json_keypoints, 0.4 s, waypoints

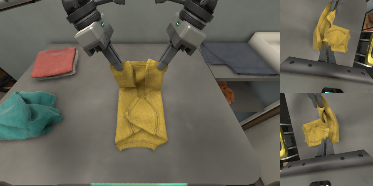R 389 -63 951, -10 42 -90, 99 0 -11, 4. L 387 62 950, -10 -42 -90, -99 0 11, 4. Base. Head 0 53. Camera 115 0 1172, 61 0 -80, 0 -100 0
{"right": {"points": [400.8, -114.1, 1059.4, 376.7, -63.2, 952.7, 400.9, -63.2, 950.1]}, "left": {"points": [399.5, 112.6, 1058.1, 375.4, 62.3, 951.2, 399.3, 62.4, 948.5]}, "base": [0.0, 0.0, 0.000], "head": [-0.001, 0.919]}

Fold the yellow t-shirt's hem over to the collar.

{"right": {"points": [337.8, -115.9, 1044.9, 312.1, -65.2, 938.8, 331.9, -65.1, 935.9]}, "left": {"points": [335.5, 111.4, 1043.7, 309.9, 61.3, 937.3, 329.7, 61.3, 934.4]}, "base": [0.1, 0.0, 0.000], "head": [0.001, 0.919]}
